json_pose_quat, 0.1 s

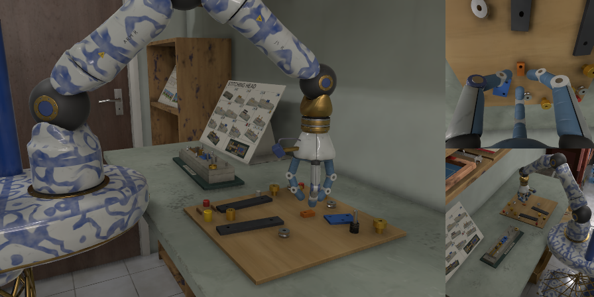R 540 -201 54, 0 0 -100, 55 84 0, 30, tips 0 -23 146, 20 11 146, -20 12 147. Base. Camera 39 -784 351, 42 87 -24, 90 -44 -1
{"arm": {"position": [0.540, -0.201, 0.054], "rotation": [0.003, -0.286, -0.958, 0.000], "gripper": 0.030, "thumb": [0.000, -0.023, 0.146], "index": [0.020, 0.011, 0.146], "middle": [-0.020, 0.012, 0.147]}, "base": [0.000, 0.000, 0.000]}

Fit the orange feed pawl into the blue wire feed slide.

{"arm": {"position": [0.540, -0.201, 0.052], "gripper": 0.031, "thumb": [0.000, -0.024, 0.146], "index": [0.020, 0.011, 0.147]}}
